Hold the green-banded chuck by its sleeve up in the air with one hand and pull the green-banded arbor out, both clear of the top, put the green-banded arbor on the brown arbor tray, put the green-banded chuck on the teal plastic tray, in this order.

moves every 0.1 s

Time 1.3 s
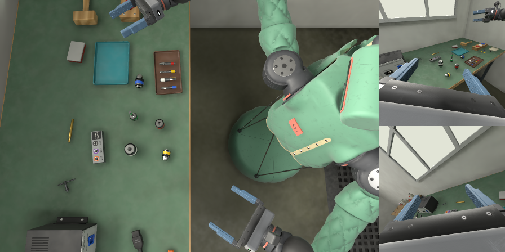C578 R448671364415507447455543578110e568705488 L524690238418521553557525579110e609778148

L480504540498517493500e478470499
L481505540498517492500e479468499
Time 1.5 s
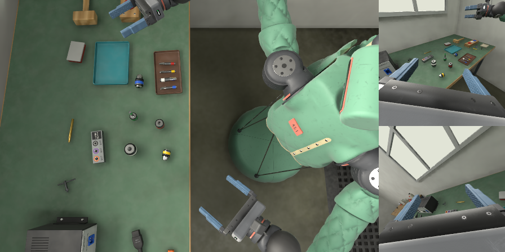C578 R448671364415507448455543578110e568705488 L518692248428528564569522569110e604772148

L481506539498516491500e478465500
L481506539499515491500e479462501
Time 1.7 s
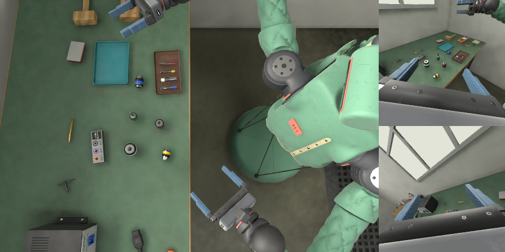C578 R448671364415507448455543578110e568705488 L514693256438533571578518560110e600765147

L480507538499515490500e478461502
L479508536499514490500e479458503
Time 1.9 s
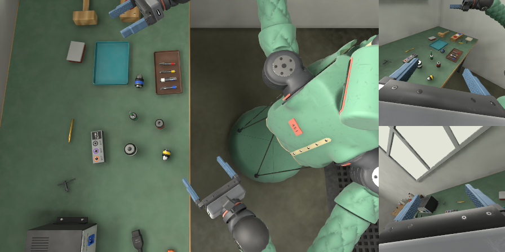C578 R448671364415507448455543578110e568705488 L511694263446537575583514553110e596756148

L479509533500512490500e481458504
L478509529501510490500e482459505
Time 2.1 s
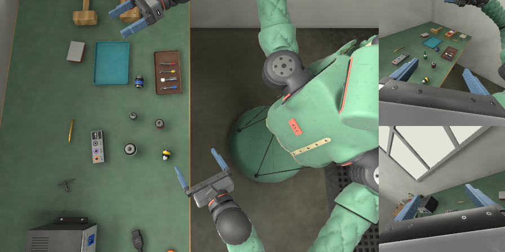C578 R448671364415507448455543578110e568705488 L505697272458542581590506543110e592747148

L477509525501508490500e483459506
L475510522501506490500e485456507
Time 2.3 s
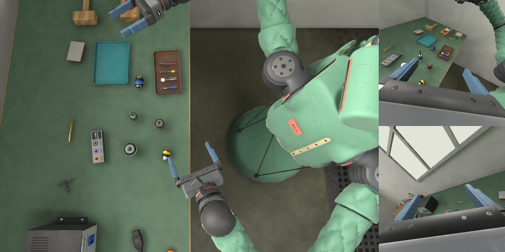C578 R448671364415507448455543578110e568706488 L500700277467544584593499537110e589739149

Re497494499 L474508518501504490500e487455508
L473509513502502491500e488457509
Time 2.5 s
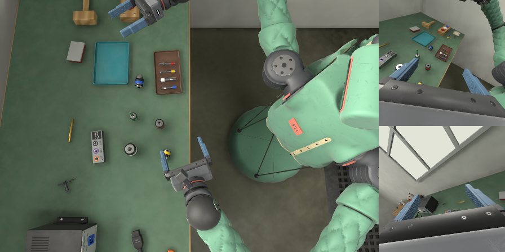C578 R448670364415507447455543578110e568704488 L495701281472545585594494535110e586729151

L472510508502501492500e490461509
L471507504501499493500e491460510
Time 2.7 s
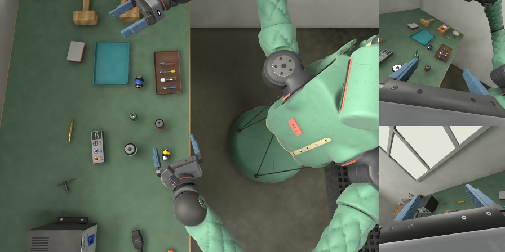C578 R448671364415507448455543578110e568705488 L488704284477546586593486533110e584720152

L472506501501498494500e491464511
L473505498501496495500e494466510
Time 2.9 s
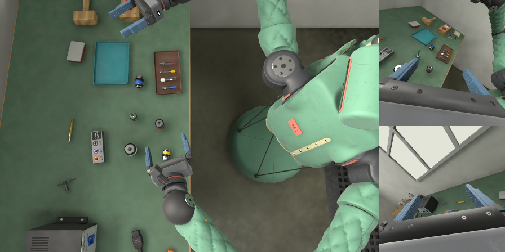C578 R448671364415507448455543578110e568705488 L481706284478546586592481534110e583712154

L474504495501496495500e494468511
L475502492501495496500e495472510
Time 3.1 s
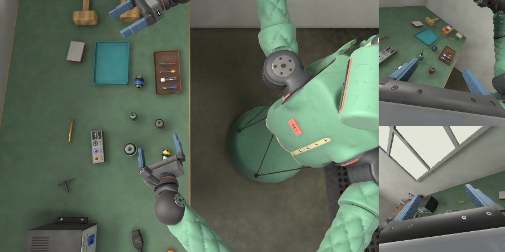C578 R448671364415507447455543578110e568705488 L477707284477546586591478536110e583705156

L477502491501495497500e495476510
L479500490500495498500e497476509
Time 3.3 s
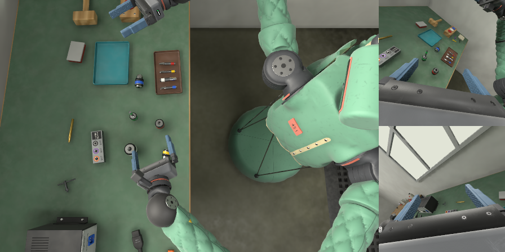C578 R448671364415507448455543578110e568705488 L470707282476546585588475539110e582700157

L481500490500495498500e497479509
L485499491500496499500e497483508
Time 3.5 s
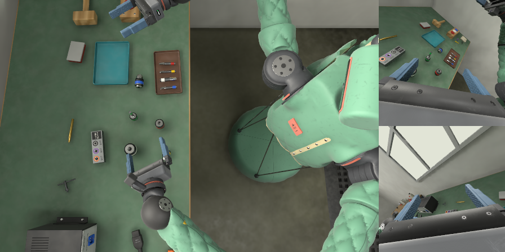C578 R448671364415507447455543578110e568705488 L467708280474547585587473541110e582695159

L488499491500496500500e497488507
L492498493500497500500e496492506
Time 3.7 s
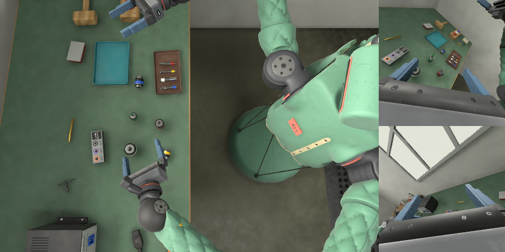C578 R448671364415507447455543578110e568705488 L463708278472547584586473544110e583692160

L495498495e496495505
L498498498500499500500
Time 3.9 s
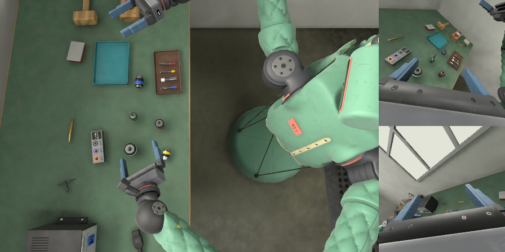C578 R448671364415507447455543578110e568705488 L462708277471547583585473545110e583690160

hold
hold
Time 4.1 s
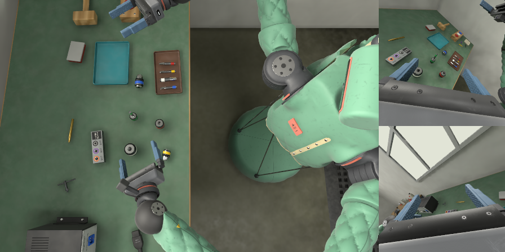C578 R448671364415507447455543578110e568705488 L461708276470547583585472546110e583689161

L502499500
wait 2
L502498500
L503497500
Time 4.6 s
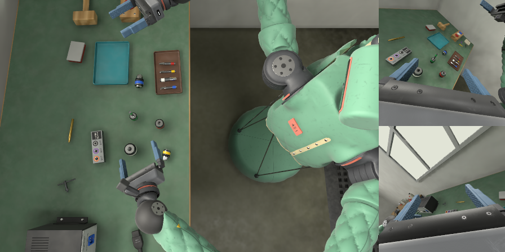C578 R448671364415507447455543578110e568705488 L461708276470547583585472546110e583689161

hold
L503497500
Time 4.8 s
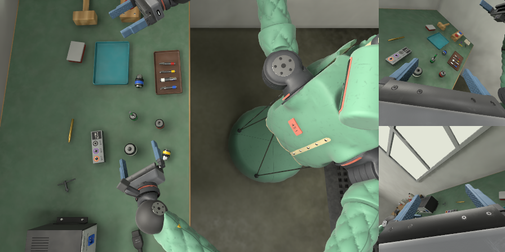C578 R448671364415507447455543578110e568705488 L461708276470547583585472546110e583689160

hold
hold
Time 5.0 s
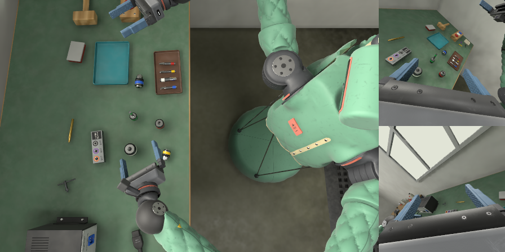C578 R448671364415507447455543578110e568705488 L462708276470547583585472546110e583689160

R502508494502498501460
R502519487504496502460e490504499
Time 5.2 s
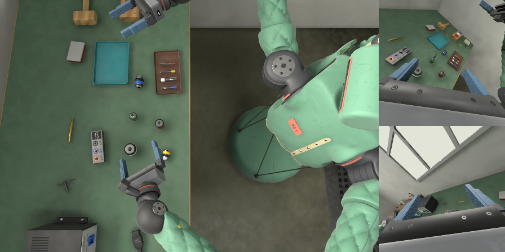C578 R448672363416507447454542578106e568705488 L462708276470547583585473546110e583689160

R502531480507494503460e486505498
R502540474509492503460e483504497
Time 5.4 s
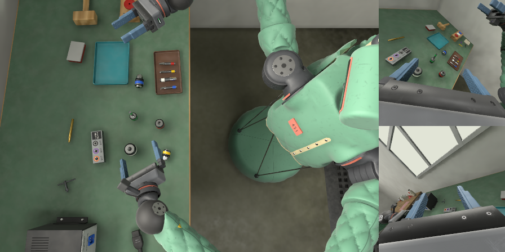C578 R448678359418508444450538578070e566706488 L462708276470547583585473546110e583689160

R502545471510491503500e481501496
R502545471510491503500e479501496
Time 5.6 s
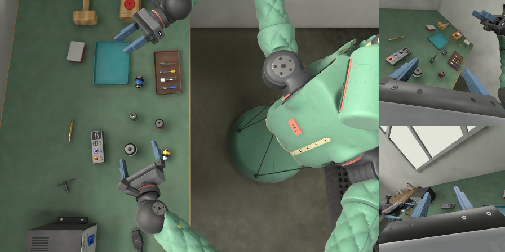C578 R448688353421511439445531577046e563706487 L461708276470547583585472546110e583689161

R503546471510490504500e477502495
R503546472509490504500e475503494
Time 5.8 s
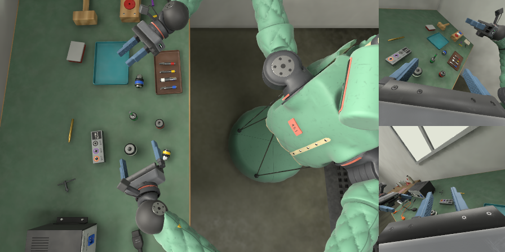C578 R448698347425513435439524575044e560707487 L461708276470547583585472546110e583689161

R504547472509491503500e473502493
R505547474510492503500e473503493
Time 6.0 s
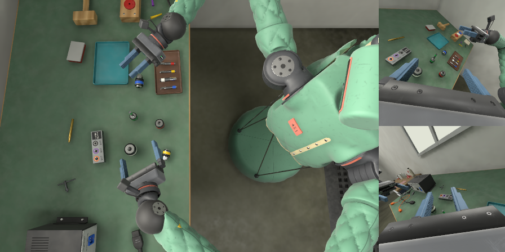C578 R448708341429516431433518572044e555708486 L461708277470547583585473546110e583689160

R506547477510491503500e475507494
R508548480509491503500e477507493
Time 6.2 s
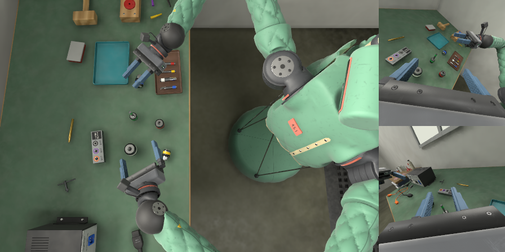C578 R449718336433519428429511569044e550709485 L461708276470547583585472546110e583689160

R511550483508492503500
R513549487508493503500
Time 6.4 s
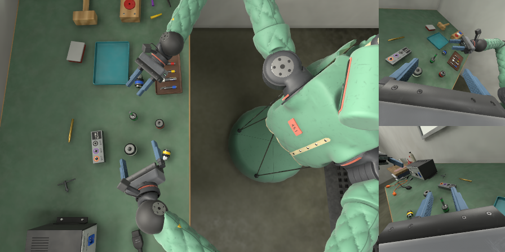C578 R451729333437522425424506565044e547711484 L461708276470547583585472546110e583689160

R512539491506495502500
R510529495504497501500
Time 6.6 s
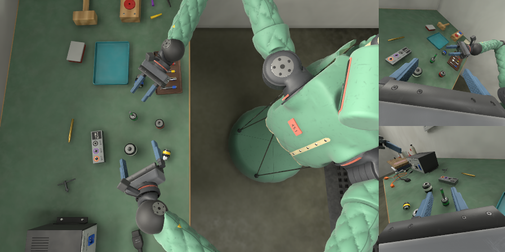C578 R453738331440524424422501562044e546712483 L461708276470547583585472546110e583689160

R507515497502498500500
hold
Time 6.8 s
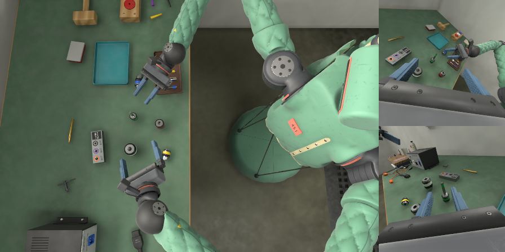C578 R455742330441525423421500561044e545713483 L461708276470547583585472546110e583689160

hold
hold
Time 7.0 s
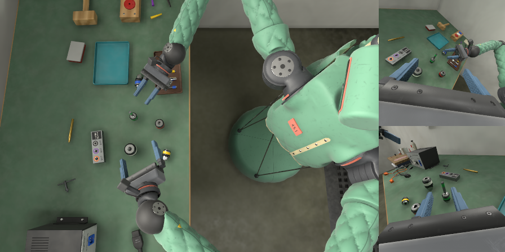C578 R455742330441525423421500561044e545713483 L462708276470547583585473546110e583689160

hold
hold
R502497500
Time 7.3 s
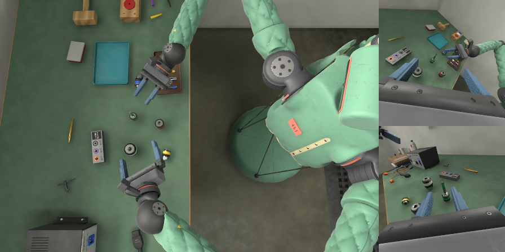C578 R455742330441526423421500561044e545713483 L461708276470547583585472546110e583689160

hold
hold
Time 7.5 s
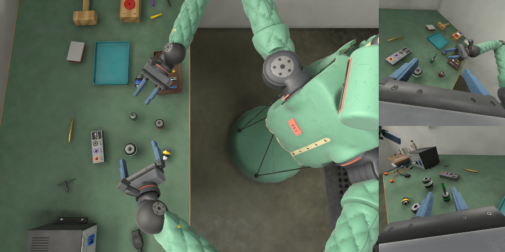C578 R455742330441526423421500561044e545713483 L461708277470547583585472546110e583689160

hold
R497502494
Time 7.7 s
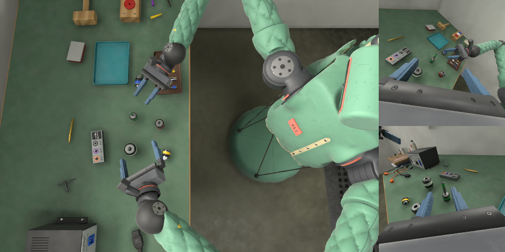C578 R455742330441526423421500561044e545713483 L461708276470547583585472546110e583689160

R491506488e474514491
R486510481e465518488
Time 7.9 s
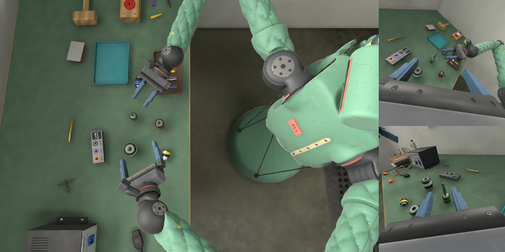C578 R452744327441526423421500561044e541715482 L462707276470547583585473546110e583689160

R483512479501500501500e461519484 L501499499
R485512479
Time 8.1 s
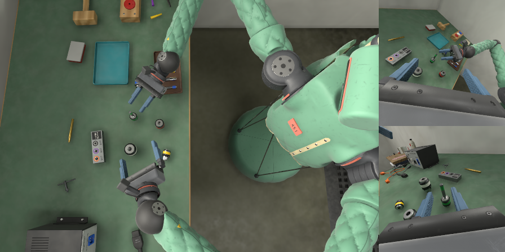C578 R448747322441526423421499561044e534719480 L461708276470547583585472546110e583689161

R488508483
R492506488
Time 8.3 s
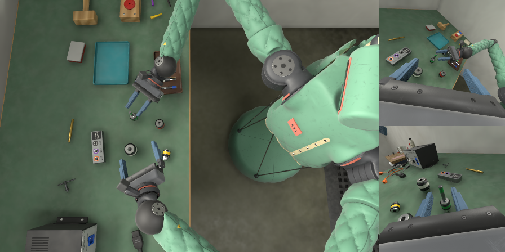C578 R445749319441526423421499561044e528721477 L461708276470547583585472546110e583689160

R495503491 L502497501
R498501495
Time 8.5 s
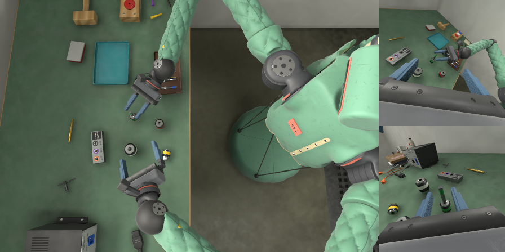C578 R444750317441526423421499561044e525722476 L461707276470547583585472546110e583689160

hold
R501498500 L502499500
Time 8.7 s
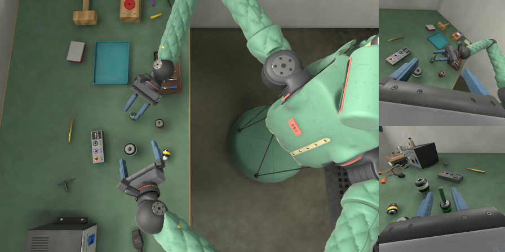C578 R444750317441526423421499561044e525722475 L461707277470547583585472546110e583689161

R502498500500500500460
R502498500500500500460
R501498500500500500460
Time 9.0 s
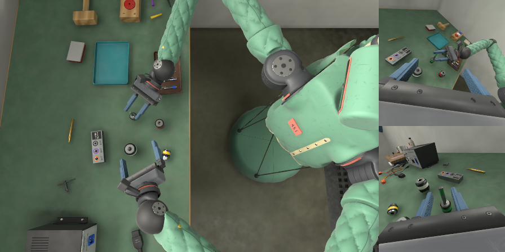C578 R444750317441526423421499561038e525722475 L462708276470547583585473546110e583689160

R501498500500500500462
L501498499
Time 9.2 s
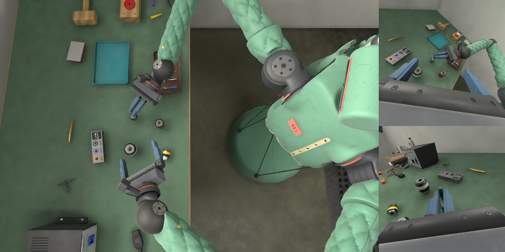C578 R444750317441526423421499561009e525722475 L461708277470547583585472546110e583689160

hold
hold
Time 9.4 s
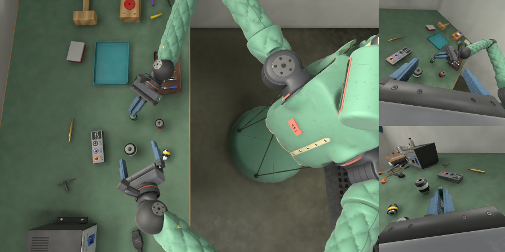C578 R444750317441526423421499561008e525722475 L461708276470547583585472546110e583689160

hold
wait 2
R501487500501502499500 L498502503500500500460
